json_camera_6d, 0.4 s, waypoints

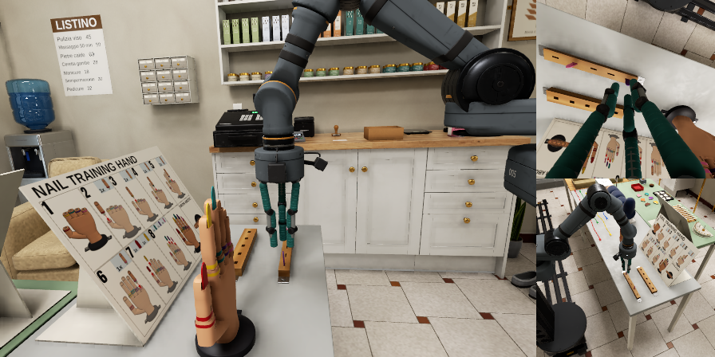R 31 131 667, 5 97 24, 80 11 -59, 25. Base. Camera 1127, -4 -97 -24
{"arm": {"position": [0.031, 0.131, 0.667], "rotation": [0.595, -0.221, 0.772, 0.802, 0.109, -0.587], "gripper": 0.025}, "base": [0.000, 0.000, 0.000]}

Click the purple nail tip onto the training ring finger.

{"arm": {"position": [0.034, 0.139, 0.669], "rotation": [0.595, -0.221, 0.772, 0.802, 0.109, -0.587], "gripper": 0.017}, "base": [0.000, 0.000, 0.000]}
